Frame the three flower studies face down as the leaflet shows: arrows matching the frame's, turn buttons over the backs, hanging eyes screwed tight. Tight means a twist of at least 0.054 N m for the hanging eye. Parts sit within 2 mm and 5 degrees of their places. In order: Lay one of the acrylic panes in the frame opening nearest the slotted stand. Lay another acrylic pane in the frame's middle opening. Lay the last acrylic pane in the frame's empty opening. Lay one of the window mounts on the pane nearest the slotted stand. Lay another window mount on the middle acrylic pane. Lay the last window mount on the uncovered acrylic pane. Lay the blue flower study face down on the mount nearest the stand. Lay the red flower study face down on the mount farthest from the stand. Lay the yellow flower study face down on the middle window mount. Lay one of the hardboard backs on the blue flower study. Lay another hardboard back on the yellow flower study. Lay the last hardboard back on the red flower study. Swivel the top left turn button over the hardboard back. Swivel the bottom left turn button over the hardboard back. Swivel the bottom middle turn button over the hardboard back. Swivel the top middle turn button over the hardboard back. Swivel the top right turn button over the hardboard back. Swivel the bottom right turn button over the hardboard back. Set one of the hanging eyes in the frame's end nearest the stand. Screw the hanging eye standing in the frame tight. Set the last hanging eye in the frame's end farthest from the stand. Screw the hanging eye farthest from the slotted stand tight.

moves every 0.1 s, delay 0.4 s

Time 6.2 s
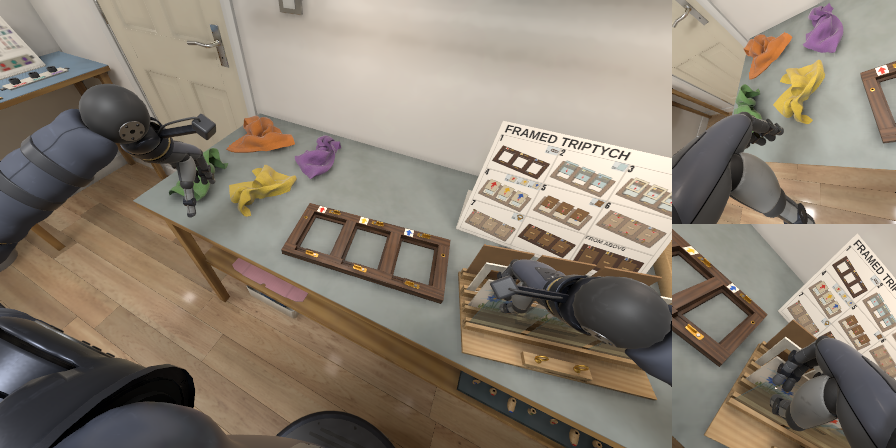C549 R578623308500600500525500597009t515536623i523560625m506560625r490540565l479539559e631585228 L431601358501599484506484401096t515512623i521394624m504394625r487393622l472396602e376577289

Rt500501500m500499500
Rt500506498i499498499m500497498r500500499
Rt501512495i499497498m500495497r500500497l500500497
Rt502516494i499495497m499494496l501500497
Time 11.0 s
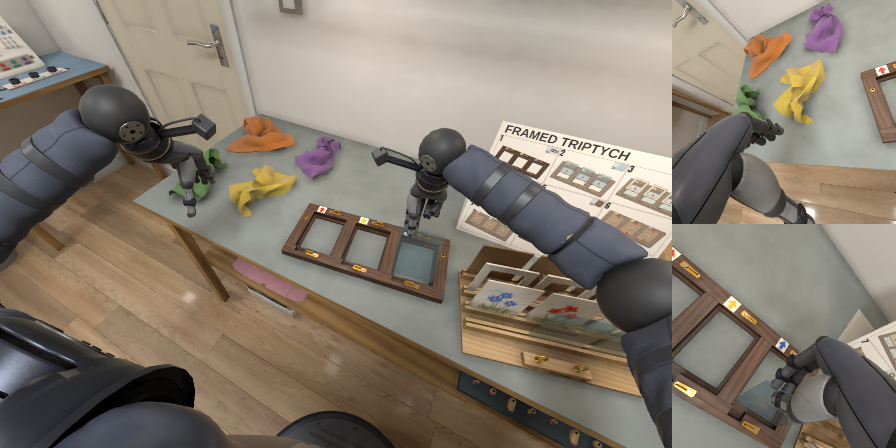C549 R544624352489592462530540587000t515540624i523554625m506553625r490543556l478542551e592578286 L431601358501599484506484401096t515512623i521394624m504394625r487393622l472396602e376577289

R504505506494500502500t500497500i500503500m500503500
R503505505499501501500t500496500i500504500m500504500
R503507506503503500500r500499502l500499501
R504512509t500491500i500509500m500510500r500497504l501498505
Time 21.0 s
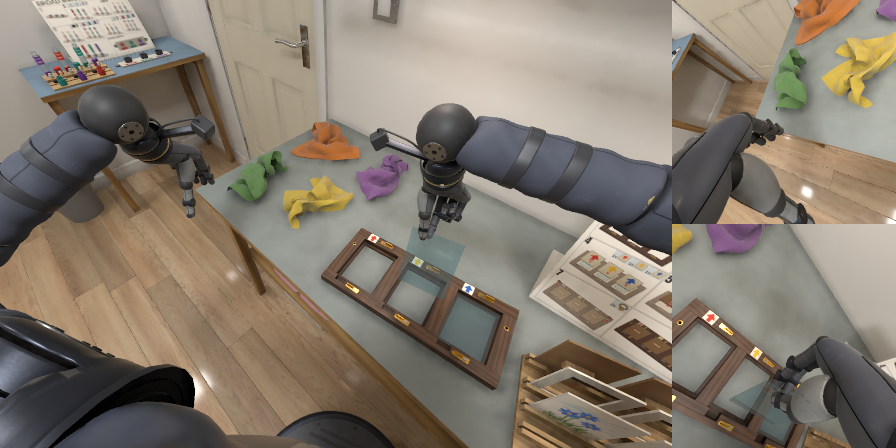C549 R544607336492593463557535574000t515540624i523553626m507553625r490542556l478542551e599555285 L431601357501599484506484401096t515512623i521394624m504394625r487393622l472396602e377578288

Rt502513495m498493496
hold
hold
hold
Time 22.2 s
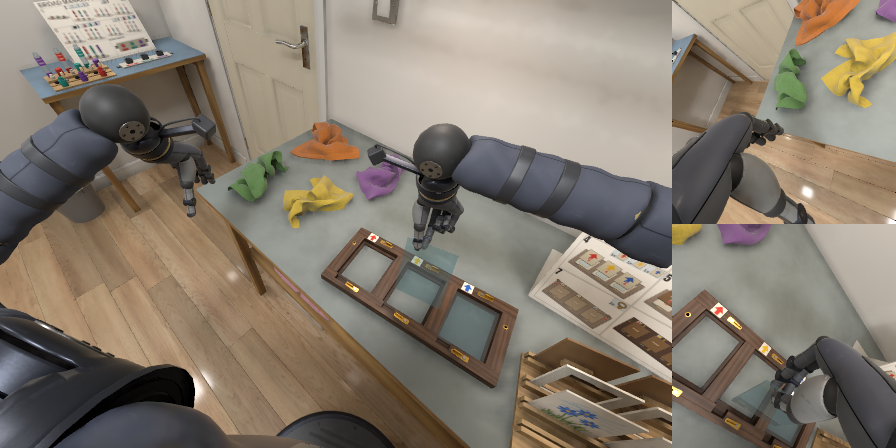C549 R542613335490592462555537575000t515540624i523553626m505553625r490542556l478542551e599560286 L431601358501599484506484401096t515512623i521394624m504394625r487393622l472396602e376577289

R495510499499500501500
R496505501
R496502502
R496500501501500501500
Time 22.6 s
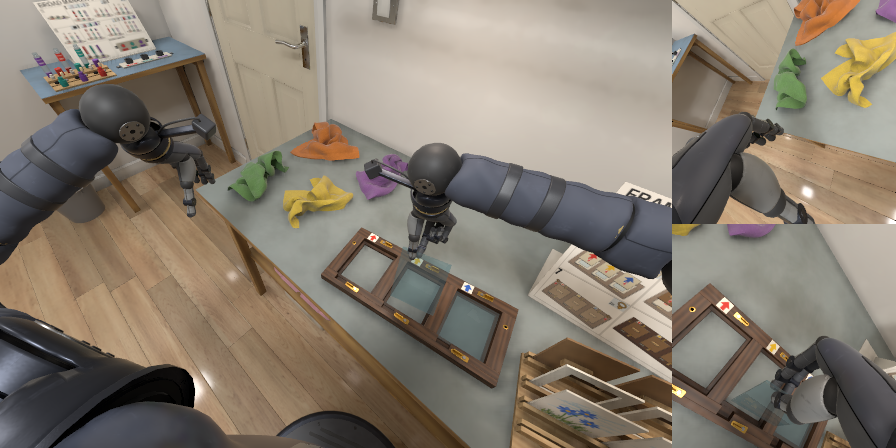C549 R541621334488592462554538575000t515540624i523553626m505553625r490542556l478542551e599564286 L431601358501599484506484401096t515512623i521394624m504394625r487393622l472396602e376577289

R500500498502502503500
R505500495503503505500
R506501492504503506500
R505502491504503506500e515502489
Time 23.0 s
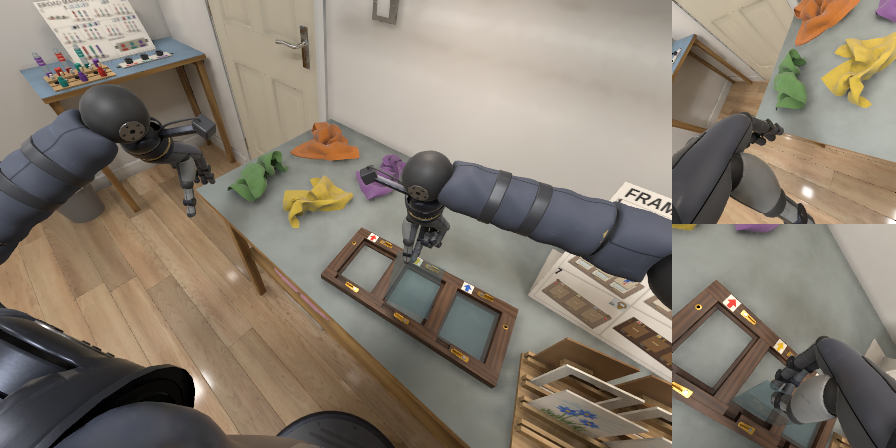C549 R539624334488591461553539575000t515540624i523553626m505553625r490542556l478542551e597566287 L431601358501599484506484401096t515512623i521394624m504394625r487393622l472396602e376577289

R504505493501502504500
R504508498497500503500t501510497i499495498m500496498
R505509502494500504500t500503499i500498499m500499499
R507507505493500505500t500499500i500501500m500501500
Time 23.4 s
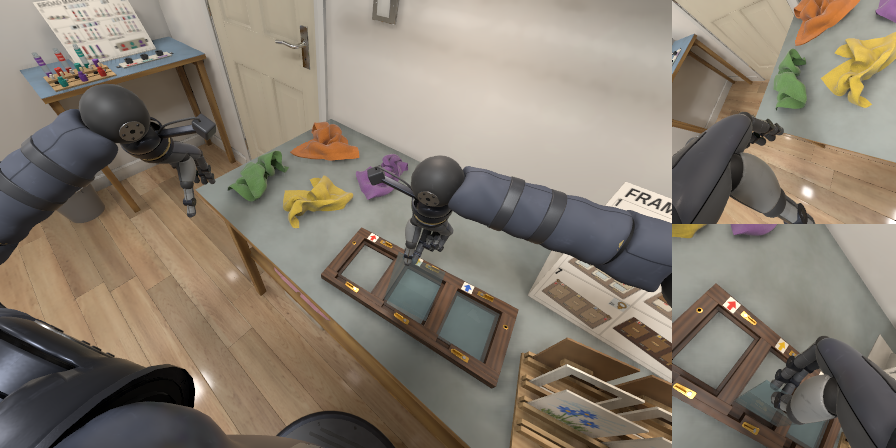C549 R539624333482592465553539575000t515540624i523553626m505553625r490542556l478542551e602567283 L431601358501599484506484401096t515512623i521394624m504394625r487393622l472396602e377577289

R507505506494500505500t500498500i500503500m500502500
R506505505495500504500t500497500i500504500m500503500
R504506505498501501500t500496500i500504500m500504500
R504507506502501499500i500505500m500504500r500499502l500499501
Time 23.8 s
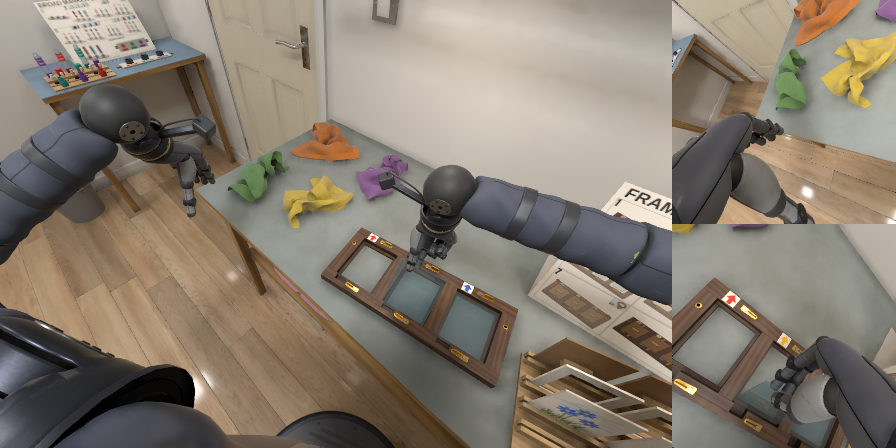C549 R541627331475590463552545573000t515539624i524553625m506553625r490542556l478542551e605569281 L431601358501599484506484401096t515512623i521394624m504394625r487393622l472396602e377578289

R506512508t500491500i500510500m500509500r500497503l500498504
R509517510501501499500t500497500i500504500m500504500r500499506l500499503
R508522511t500492500i500508500m501509500r500499504l501498504
R507525511501500500500t500494500r500500503l501498503
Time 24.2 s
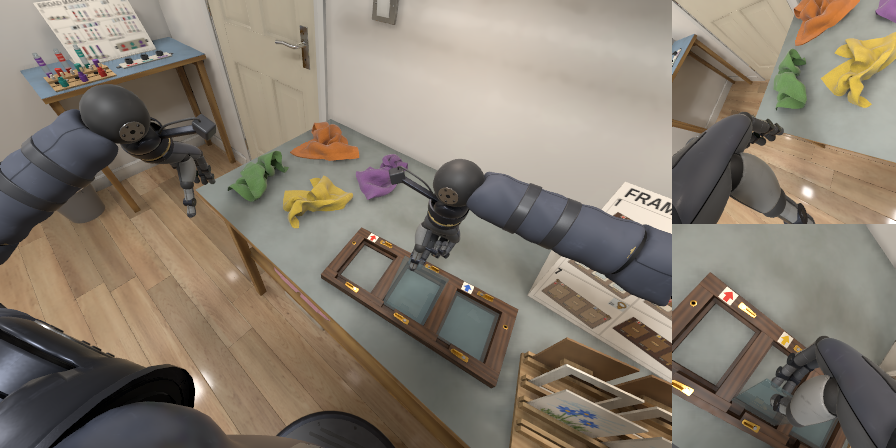C549 R543629333470585457550552569006t515536624i524557625m506557625r490542556l478542551e604571281 L431601358501599484506484401096t515512623i521394624m504394625r487393622l472396602e376578289

R506525508503500498500r500500502l501499503
R505523506505500497500r500500502
R505513507505500497500r500500502l500500502
R507505509503500498500r500500502e499497502
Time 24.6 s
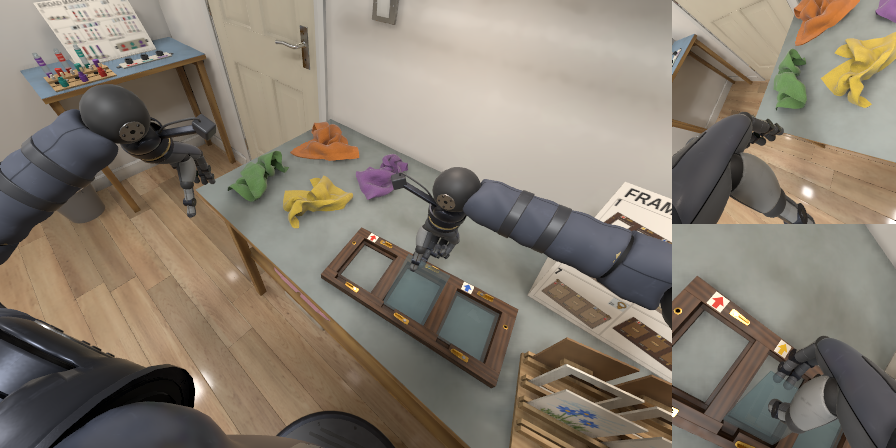C549 R546636338471586459551550570020t515530624i524564625m506564625r490540561l478540555e603574281 L431601358501599485506484401096t515512623i521394624m504394625r487393622l472396602e376578289

R508501510502500498500r500500502l500500501
R506501509502500499500t500503500i500498500m500498500l500501501
R504501506t501505500m500499500l500501500
Rt500503500i500497500m500498500
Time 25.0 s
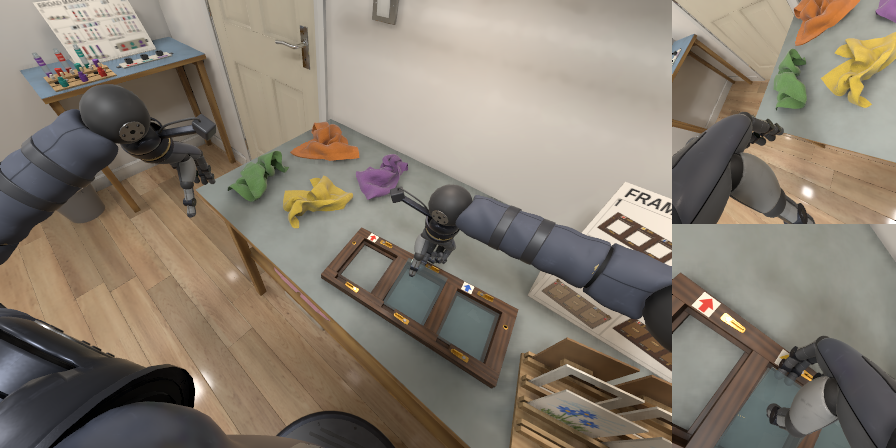C549 R549645341473589463552546572030t515524624i524569625m507569625r490540564l479539558e602578280 L431601358501599484506484401096t515512623i521394624m504394625r487393622l472396602e376578289

R498501496i500499500m500499500
R494503489t500506498i500496499m500497499r500500499l501500499
R494507475502500498500t500500499i500499500m500501500r500500501l501500500
R495510465504500496500t500505499i500497499m500499500r500500499
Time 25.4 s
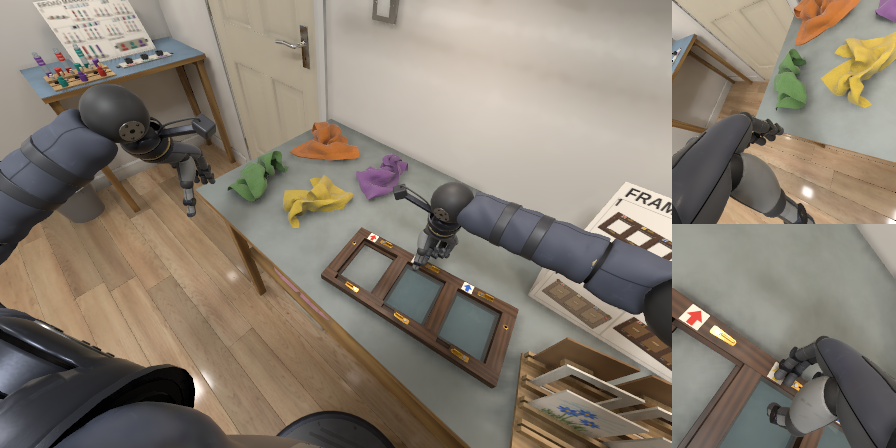C549 R551646345475591466553543573028t515526624i524568625m507568625r490540566l478539559e602577281 L431601358501599484506484401096t515512623i521394624m504394625r487393622l472396602e376577289

R497508473503500498500t501508498i499496499m499497499r500500497l500500498
R499504488t501511498i499494499m499495499r500500497
Rt501509498r500500497l501500497
R500500501t499492503i501503502m500501502r500500503l500500502
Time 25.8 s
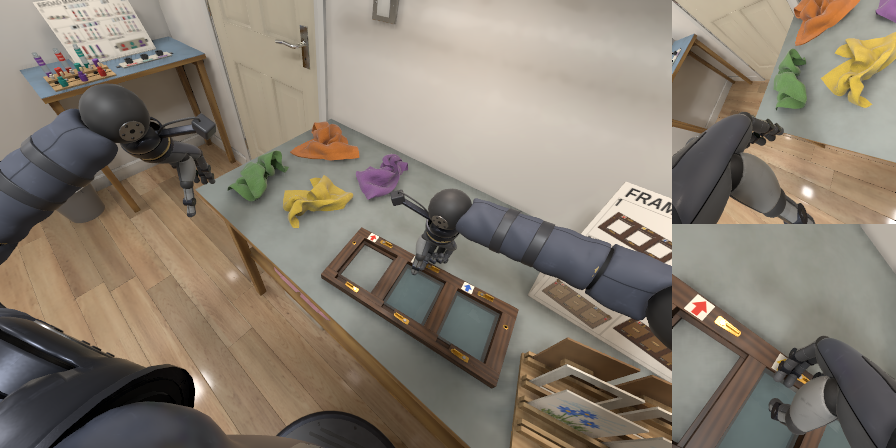C549 R550647340476591467554541574019t515531623i524565625m507566624r490540566l479539559e604578279 L431601358501599484506484401096t515512623i521394624m504394625r487393622l472396602e377577289

R501498500t499489503i501505501r500500502l500500502
R505489495
R511480490501500499500r500500501l500500501
R525474484502498498500e525481482
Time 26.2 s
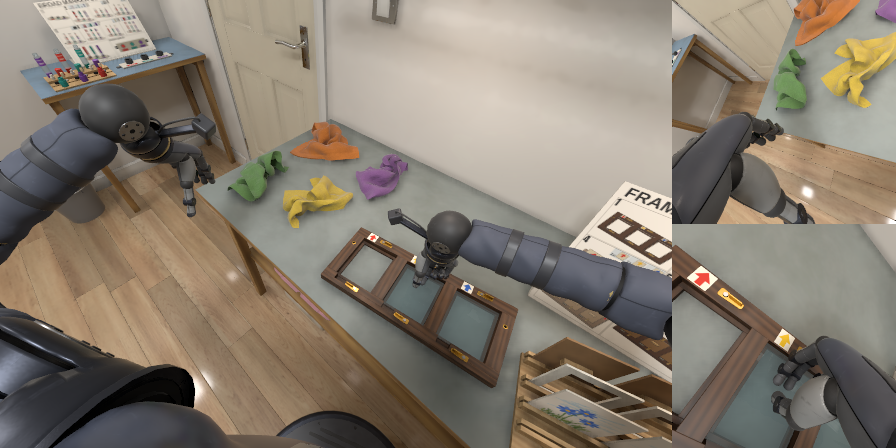C549 R549649333478593470554538575006t516540621i523559624m506562623r490540563l479539557e606579276 L431601358501599484506484401096t515512623i521394624m504394625r487393622l472396602e376577289

R538473479504496498500e534477471
R547474476505494497500
R551476475505493497500
R553476475506493497500
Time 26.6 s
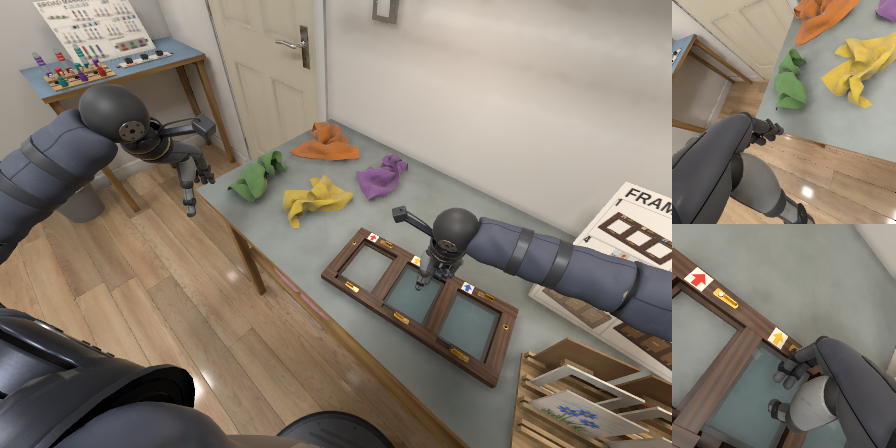C549 R551645331478593470555537575020t515530624i524564625m506564625r490540565l479539559e609577274 L431601358501599484506484401096t515512623i521394624m504394625r487393622l472396602e376577289

R553477475506493496500
R552477475506493496500
R552477476506493497500e518481440
R552477476506493497500
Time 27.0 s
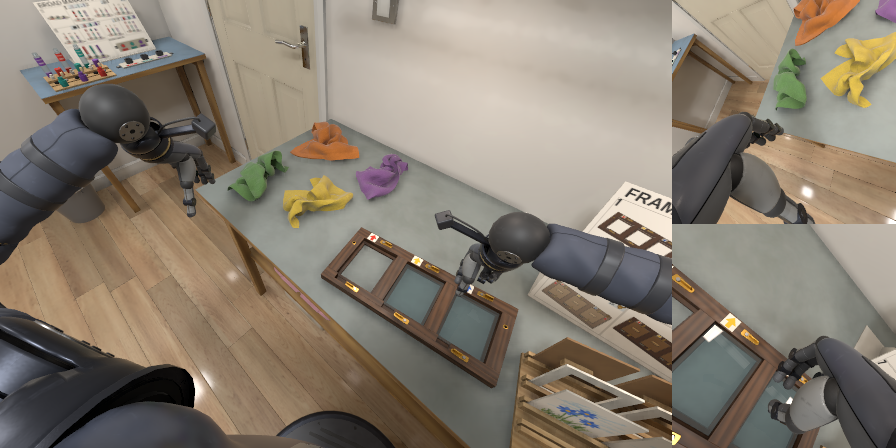C549 R570634322484596475550529582020t515529624i524564625m506564625r490540566l479539559e625569258 L431601358501599484506484401096t515512623i521394624m504394625r487393622l472396602e376577289

R552477475506493497500
R552477475506493498500
R553476476506493498500
R553477475506493498500
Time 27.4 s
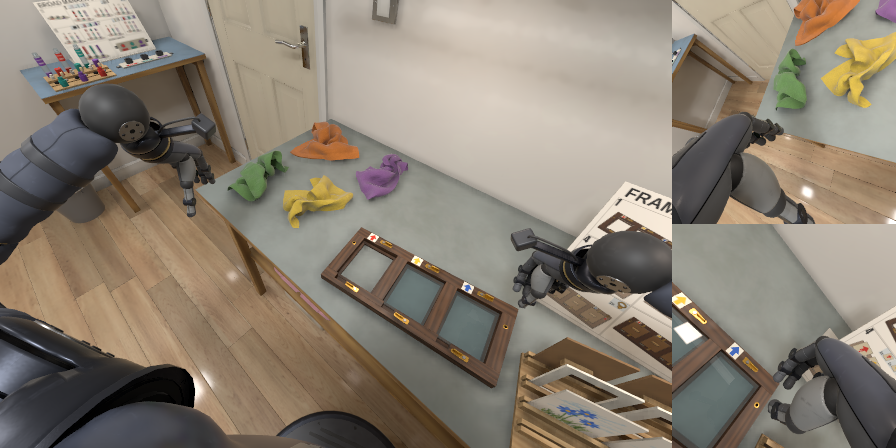C549 R593624311492598483542519589020t515529624i524564625m506564625r490540566l479539559e635562232 L431601358501599484506484401096t515512623i521394624m504394625r487393622l472396602e376577289

R551478476506493498500
R540483481505495498500
R526489488504497498500
R513495495
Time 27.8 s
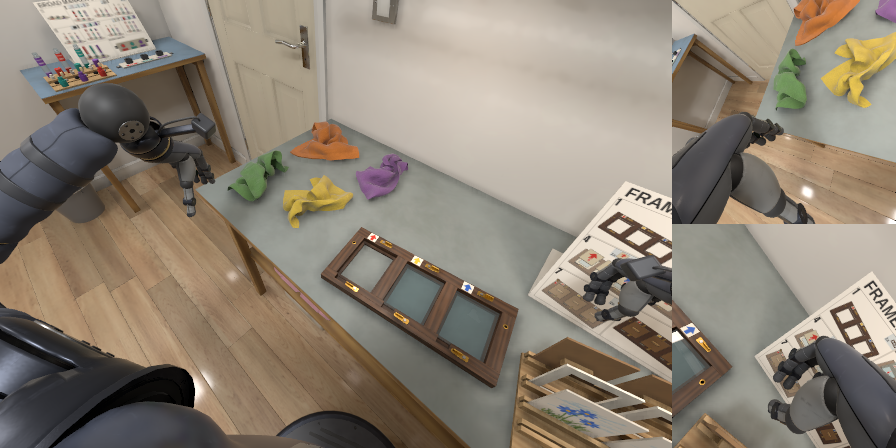C549 R616614301497600492533509594020t515529624i524564625m506564625r490540566l479539559e636557205 L431601358501599484506484401096t515512623i521394624m504394625r487393622l472396602e376577289

R504498499
hold
hold
B499500499
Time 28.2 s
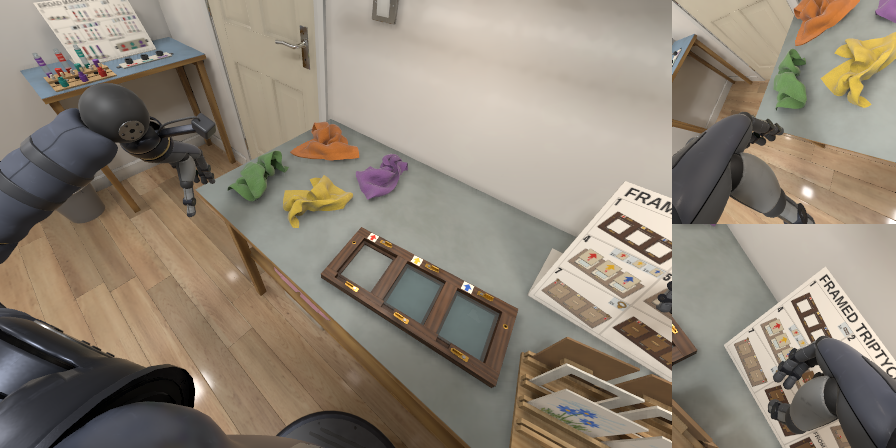C549 R633606293500600500526500597020t515529624i524564625m506564625r490540566l479539559e632555189 L431600358501599485506485401096t515512623i521394624m504394625r487393622l472396602e376577290

B494500490
B484500473
R500499497 L500499498 B473501453
L501498496 B465502438
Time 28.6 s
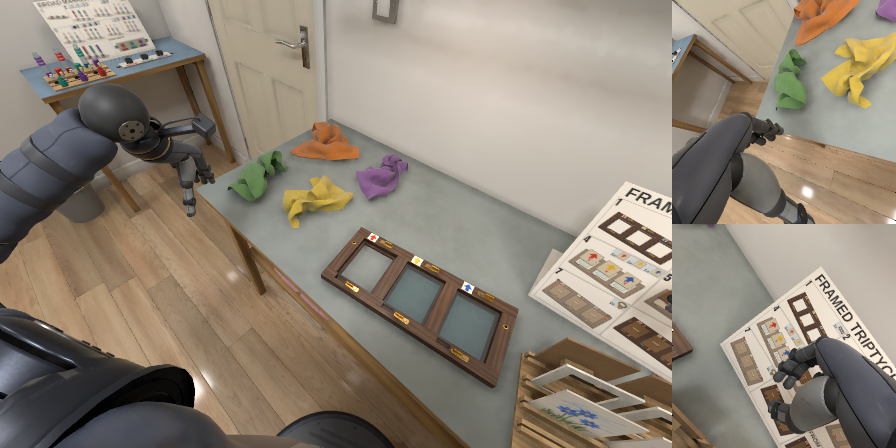C549 R634606292500600500526500597020t515529624i524564625m506564625r490540566l479539559e632555188 L431601358501599484506484401096t515512623i521394624m504394625r487393622l472396602e376577289

R501499494 L502497497 B462503433
B464503437
L499501502 B470502447
B479501464
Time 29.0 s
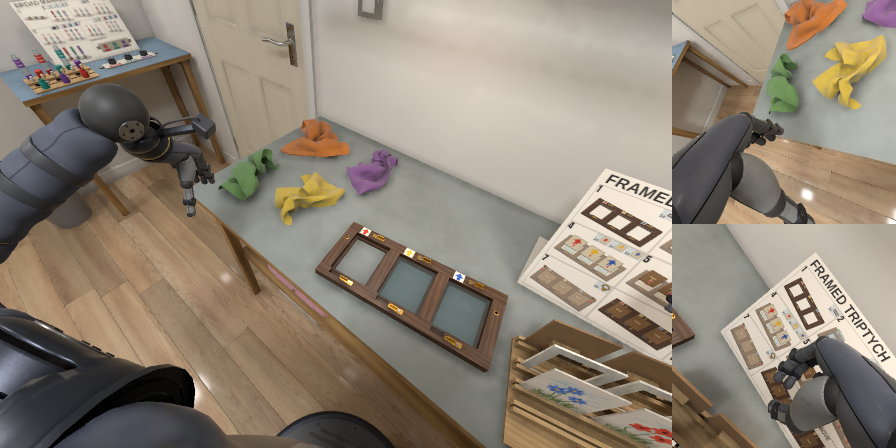C549 R634606292500600499526501597020t515529624i524564625m506564625r490540566l479539559e632555187 L431601357501599484506484401096t515512623i521394624m504394625r487393622l472396602e376577288

R499500504 L499502502 B490501483
L499501502
R500501504 L499501502
hold
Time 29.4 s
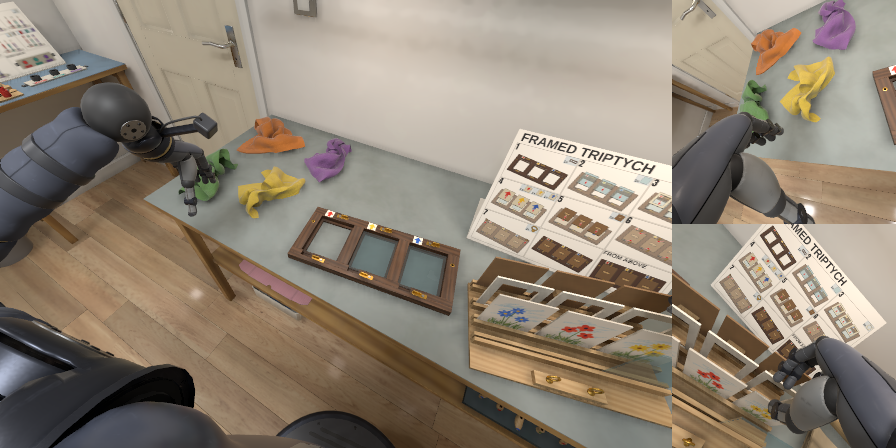C549 R634606292500600500526500597020t515529624i524564625m506564625r490540566l479539559e632555189 L431600358500599485506485401096t515512623i521394624m504394625r487393622l472396602e376577291

hold
hold
hold
hold
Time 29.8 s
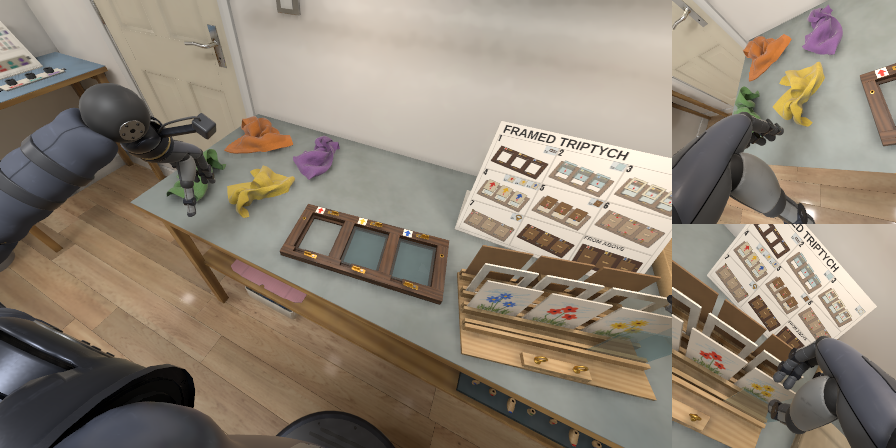C549 R634606292500600500526500597020t515529624i524564625m506564625r490540566l479539559e632555188 L431601358501599484506484401096t515512623i521394624m504394625r487393622l472396602e376577289

hold
hold
R500506499t500504500i500498500m501497500 B500500500
R500514500t500503499i500499500m500498499
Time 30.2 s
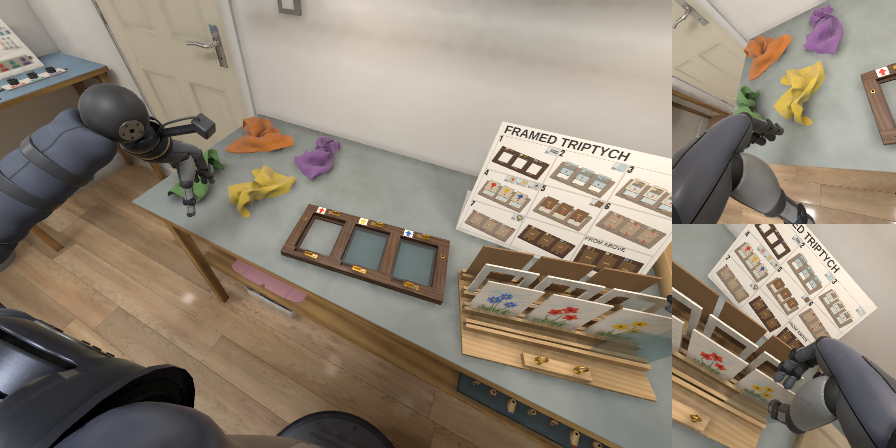C549 R634606292500600500526500597020t515529624i524564625m506564625r490540566l479539559e632555189 L431600358501599485506485401096t515512623i521394624m504394625r487393622l472396602e376577289

R500520500t501508498i500497499m500496498r500501498l500500499
R499524501t500501500i500501500m500499500r500501500l500500501
R499526500500499500500t500504500i500498500m500498500r500500499l500500499
R499525500t500508498i499496499m500496499r500500497l501500497
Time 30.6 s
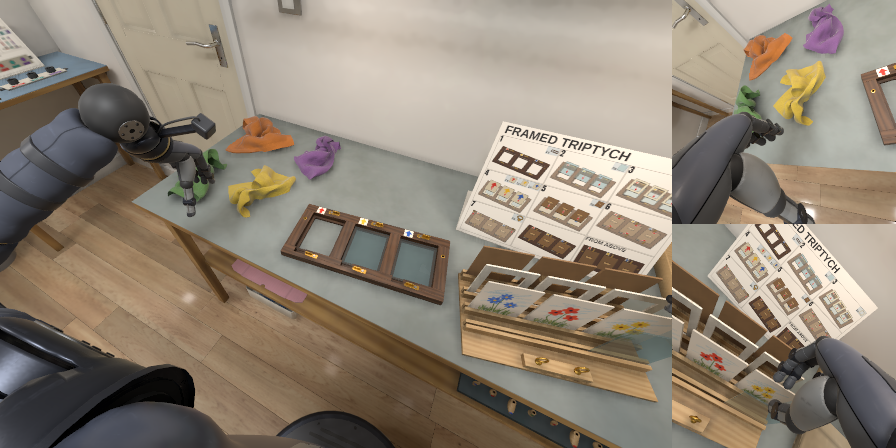C549 R634607292500600500526500597019t515530624i524564625m506564625r490540566l479539559e632555188 L431601358501599484506484401096t515512623i521394624m504394625r487393622l472396602e376577289

R499519500t499498501i500498501m500500501r500500501l501500500
R500512501t500499500i500501500m500500501r500500501
R500506500t500502500i500499500m500498500r499500500l500500501
Rt500502501i500495500m500495500r500500501l500500501
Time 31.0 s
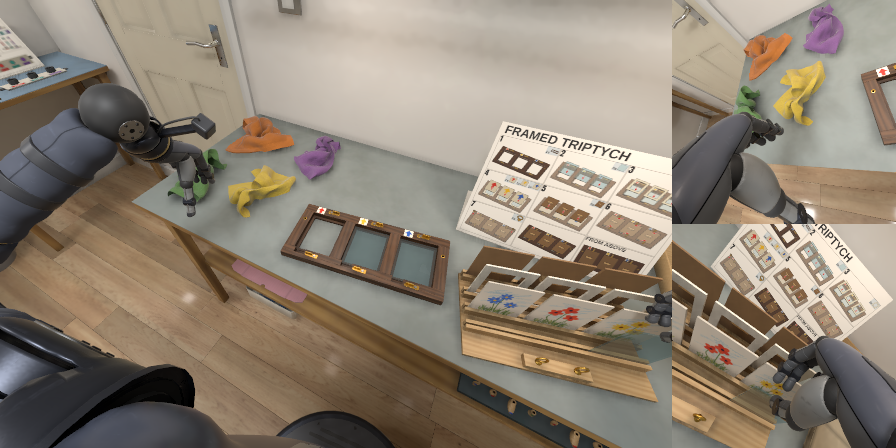C549 R634615292500600500525500597013t516534623i524563625m506561625r490541565l478539559e632556189 L431601358501599484506484401096t515512623i521394624m504394625r487393622l472396602e376577289

Ri500497500r500500501
Rt500501501i500496500m500496500
Rt500504500i500496500m500495500
Rt500505500
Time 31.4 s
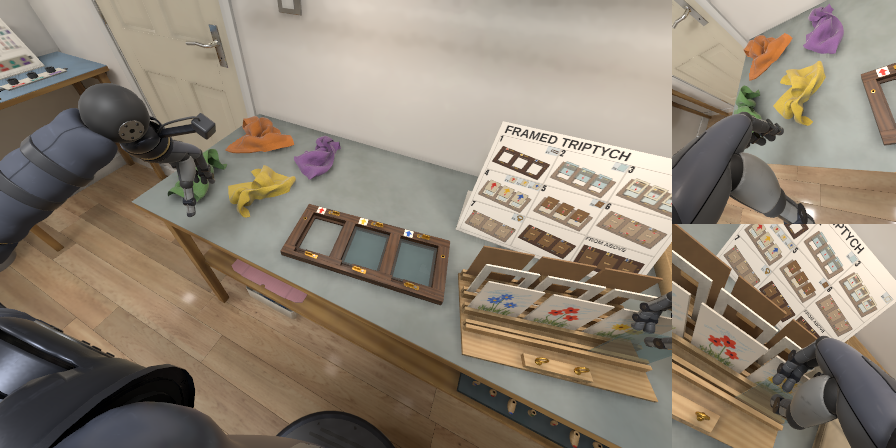C549 R634623293500600500525500597008t515537623i523561625m506559625r490540565l479539559e633556191 L431601358501599484506484401096t515512623i521394624m504394625r487393622l472396602e376577289

Rt500500499i500496500m500501500
Rt500504499i500499500m500498499
Rt501510497i499497499m500495498r500500499l500500499
Rt501516495i499496498m499492497r500500497l500500497
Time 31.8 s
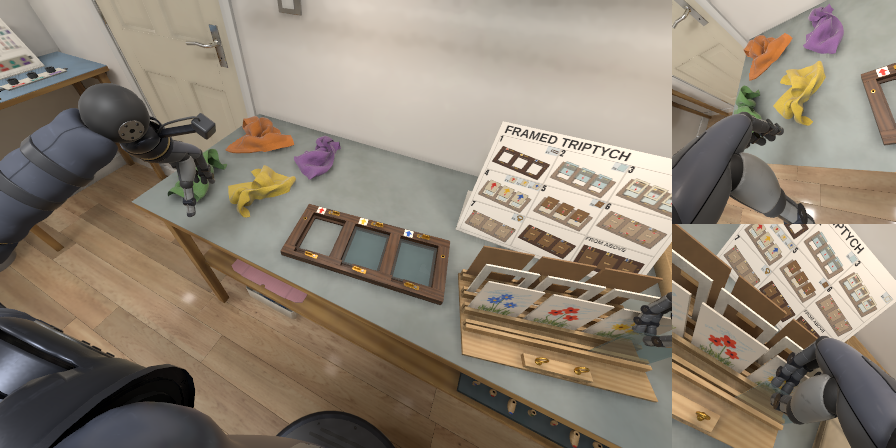C549 R634623292500600500525500597003t515538625i523556625m506555625r490540566l479539560e633556191 L431601358501599484506484401096t515512623i521394624m504394625r487393622l472396602e376577289

Rt501517494i499494497m499492496l501500497
Ri499493497m499491495r500500497
Rr500500497l501501498
Rl500500498
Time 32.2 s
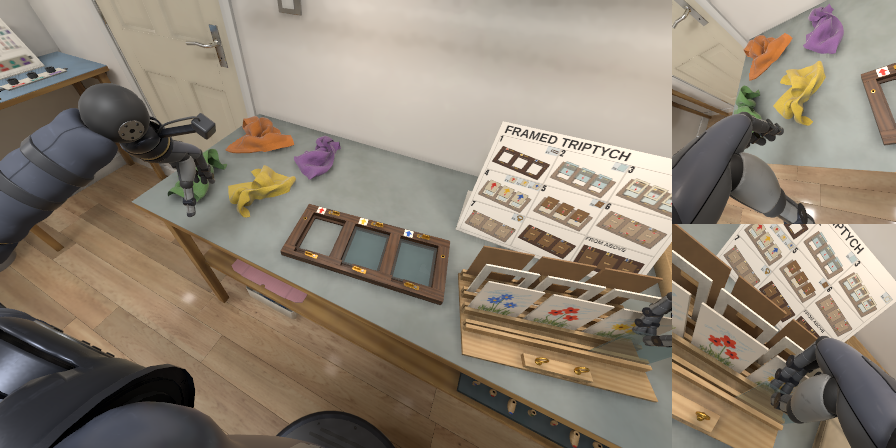C549 R634623292500600500525500597000t515538625i524554626m506554626r490540566l479539560e633556191 L431601358501599484506484401096t515512623i521394624m504394625r487393622l472396602e376577289

Ri498494498r500500497l500500498
Rt502516494r500500497l500500498
R500499500
R500492500r500501497l500501498
R500484500
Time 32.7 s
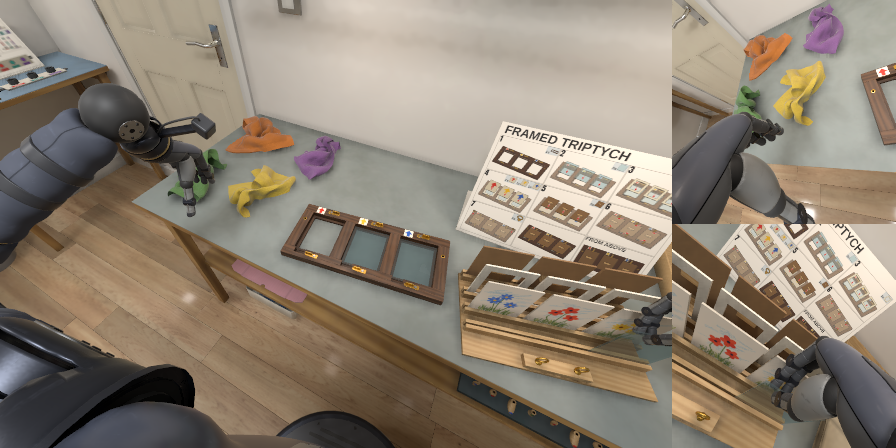C549 R634623292500600500525500597000t515540625i524553625m506553626r490540561l479540555e633556191 L431601358501599484506484401096t515512623i521394624m504394625r487393622l472396602e376577289

R498477501
R492474503499501500500m499491496r499501499l500501499
R472481509497502500500
R451490517496504500500
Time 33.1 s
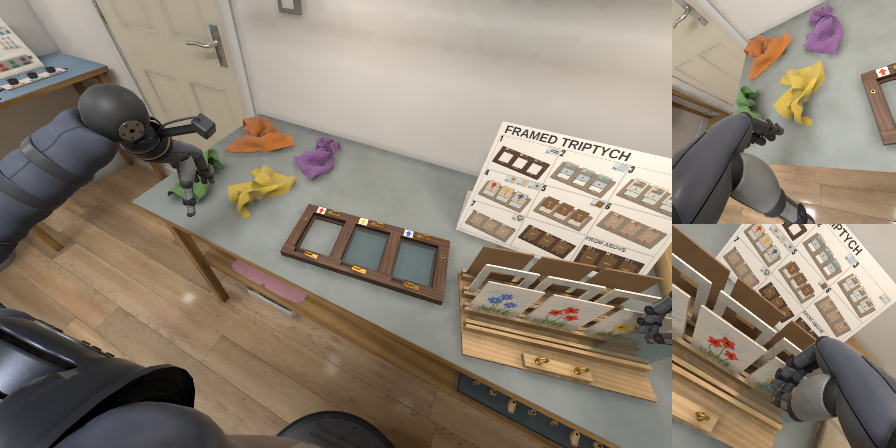C549 R634620292500600500525500597000t515540625i523554625m506553626r491541558l479540553e632556190 L431601358501599484506484401096t515512623i521394624m504394625r487393622l472396602e376577289

R440496521495505499500r500502499l500501499
R437497522494505499500e510504558
R436497522494505500500e505503568
R437496522495506500500e499500574
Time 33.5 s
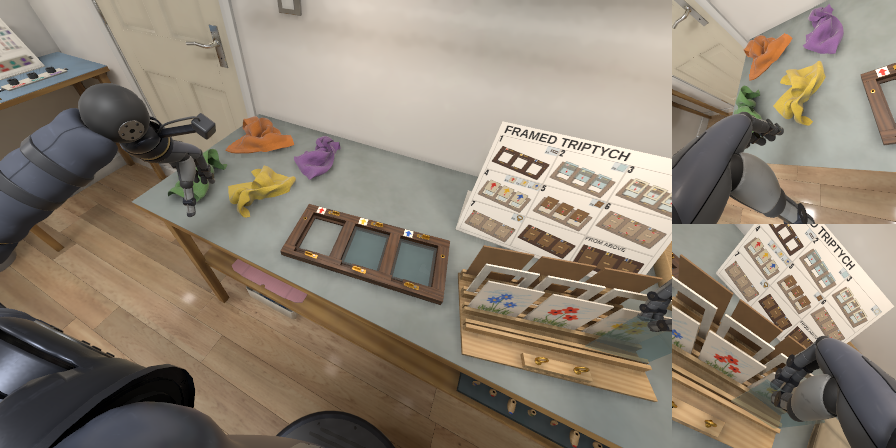C549 R626612295500600498527502596000t515540625i523554625m506553626r490542556l478541551e633556192 L431600358501599485506485401096t515512623i521394624m504394625r487393622l472396602e376577290

R437497521495506500500
R437497522494505500500
R437497523494505500500
R438497525494505500500e466497576
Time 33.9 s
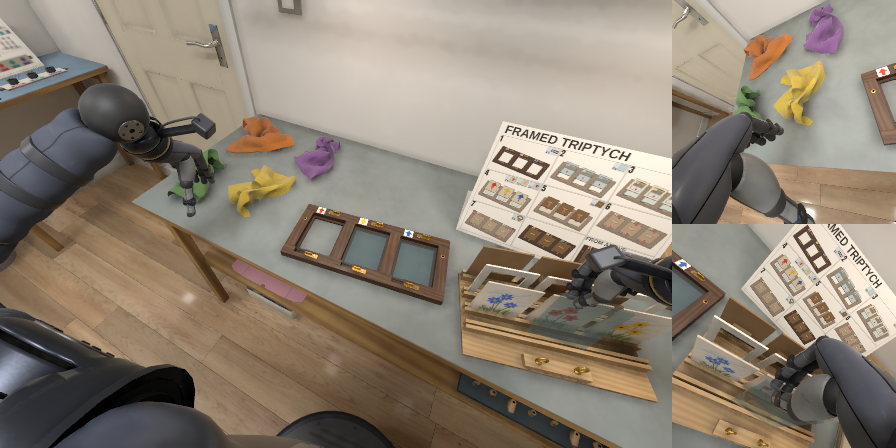C549 R599610304500599490534510593000t515540625i523554625m506553626r490543556l478542551e637558215 L431600358501599485506485401096t515512623i521394624m504394625r487393622l472396602e376577289

R440497528495505500500
R441496530495505500500
R442497532494505501500
R444497536495505501500e444497550
